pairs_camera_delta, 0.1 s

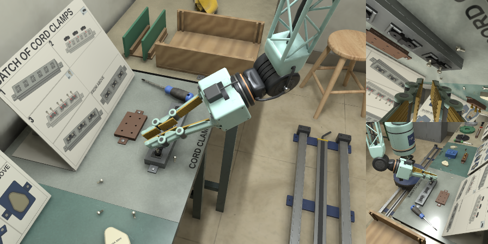R -75 38 869, -87 46 18, 32 81 -50, 18. Camera 726, 0 -70 -71

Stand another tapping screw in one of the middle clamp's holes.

position x=-17 y=+7 z=-9 rotation rx=+11.0 ry=+1.5 rz=-9.9
